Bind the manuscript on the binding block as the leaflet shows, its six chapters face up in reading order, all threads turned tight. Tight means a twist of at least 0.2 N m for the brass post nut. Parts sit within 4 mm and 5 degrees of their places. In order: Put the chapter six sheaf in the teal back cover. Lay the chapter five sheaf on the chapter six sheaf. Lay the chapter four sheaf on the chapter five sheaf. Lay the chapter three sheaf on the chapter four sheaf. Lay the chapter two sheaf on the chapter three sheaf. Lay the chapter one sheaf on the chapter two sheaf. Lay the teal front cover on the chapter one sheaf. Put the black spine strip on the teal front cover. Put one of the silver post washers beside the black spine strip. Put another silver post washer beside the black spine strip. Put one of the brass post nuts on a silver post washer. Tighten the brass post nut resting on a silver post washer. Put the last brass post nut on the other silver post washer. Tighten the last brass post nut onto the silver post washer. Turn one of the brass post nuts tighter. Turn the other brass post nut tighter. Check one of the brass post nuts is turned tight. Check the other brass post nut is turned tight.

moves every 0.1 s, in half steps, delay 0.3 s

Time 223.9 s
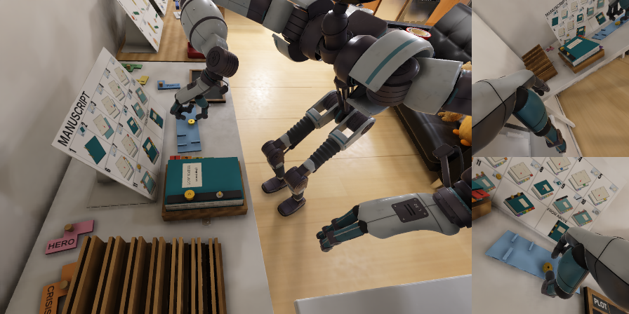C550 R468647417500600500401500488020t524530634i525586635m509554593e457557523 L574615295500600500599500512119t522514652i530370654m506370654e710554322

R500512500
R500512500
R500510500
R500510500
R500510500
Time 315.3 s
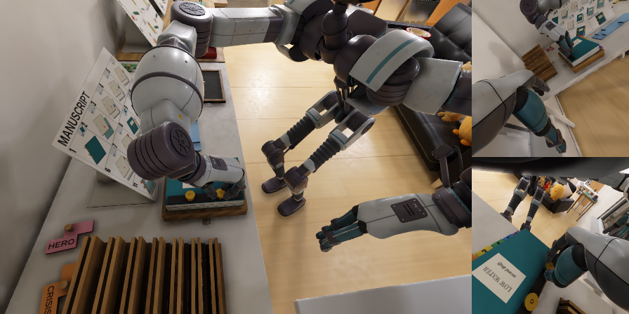C550 R500628326500600501595500531013t520541652i533574654m508573654e472567423 L574615295500600500599500512119t522514652i530370654m506370654e710555322

R501500498500510500500
R503502497500508500500
R503500497500508500500
R501500498500508500500
R501502498498508501500
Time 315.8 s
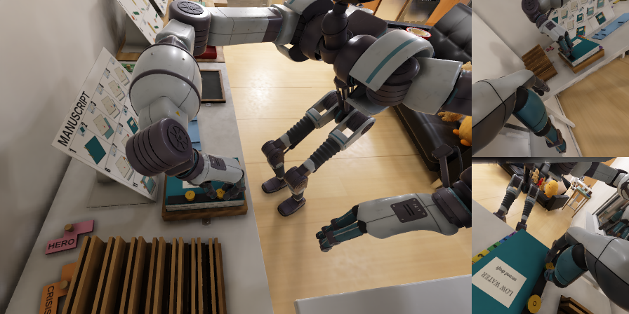C550 R500628326500600500597500524013t520541652i533575654m508574654e471567425 L574615295500600500599500512119t522514652i530370654m506370654e710555322

R502500499500500500500
hold
R501500498
hold
hold
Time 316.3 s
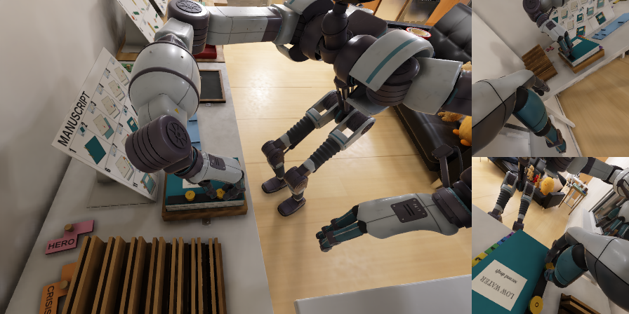C550 R500628326500600500598500520013t520541652i533574654m508574654e470567426 L574615295500600500599500512119t522514652i530370654m506370654e710555322

R502500499498512501500
R504500499498522501500
R504500499498518501500
Rt509530488
hold
